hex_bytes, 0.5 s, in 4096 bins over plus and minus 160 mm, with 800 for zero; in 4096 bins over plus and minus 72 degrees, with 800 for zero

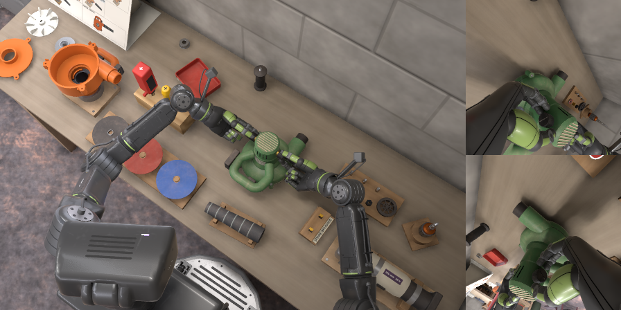R 85 1218 455, -79 1 61, 4 100 5, 31, tips 15 24 124, 24 69 125, 6 70 125, -10 40 65, -21 39 59. L -6 1217 523, 79 0 -61, -24 -92 -32, 32, tips 15 -23 125, 24 -70 125, 6 -70 126, -10 -40 64, -21 -39 59. Base. Camera 1363, -5 93 36, 100 5 0

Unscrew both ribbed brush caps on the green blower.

7F78077FA8067F8DD6AC68008008008008008008008008008008008007F97FE80F7FC80B7FB807800D84AAA8008008008008008008008008008018018237FD806811800800800
